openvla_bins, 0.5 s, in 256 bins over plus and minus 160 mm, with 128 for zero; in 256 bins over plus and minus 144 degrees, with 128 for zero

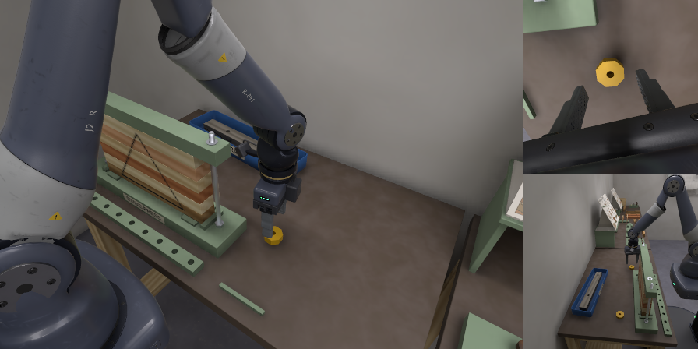R 26 93 683, -1 78 63, 40 -57 72, 62. Base. Camera 1363, 2 -78 -62

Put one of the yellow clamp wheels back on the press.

127 149 145 128 136 135 144 128 128 128
